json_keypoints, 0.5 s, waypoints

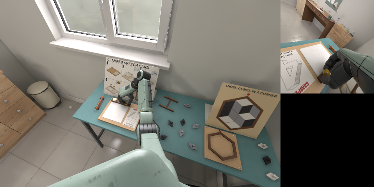R 168 613 799, 0 -1 -100, -94 35 0, 19, tips 20 37 148, 30 75 149, 8 77 149, -13 51 67. Base. Head 68 48. Camera 60 74 1500, 25 62 -74, 93 -37 0
{"arm": {"points": [168.8, 614.2, 918.7, 186.8, 606.6, 798.7, 149.9, 620.3, 798.7], "thumb": [19.7, 37.4, 147.9], "index": [30.5, 74.9, 149.0], "middle": [8.0, 76.9, 149.2], "ring": [-13.4, 51.3, 67.5]}, "base": [0.0, 0.0, 0.000], "head": [1.188, 0.838]}

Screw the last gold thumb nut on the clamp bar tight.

{"arm": {"points": [168.8, 614.1, 920.1, 173.3, 602.4, 800.2, 163.4, 625.1, 800.1], "thumb": [19.3, 50.6, 144.1], "index": [30.2, 69.9, 148.2], "middle": [7.9, 70.4, 146.7], "ring": [-13.4, 51.3, 67.3]}, "base": [-0.1, 0.0, 0.000]}
